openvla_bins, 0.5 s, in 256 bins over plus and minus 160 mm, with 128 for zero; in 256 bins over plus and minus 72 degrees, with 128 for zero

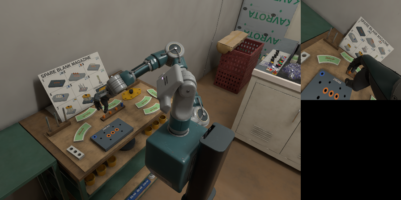R -249 49 1153, -5 79 61, -77 -42 48, 25, tips 15 27 124, 24 67 125, 6 67 125, -10 41 66, -21 39 59. Base. Camera 936, 5 -79 -61

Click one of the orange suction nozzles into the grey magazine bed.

111 133 219 128 128 128 69 128 128 128 128 128 128 128 128 128 128 128 128 128 128 128 128 128 128
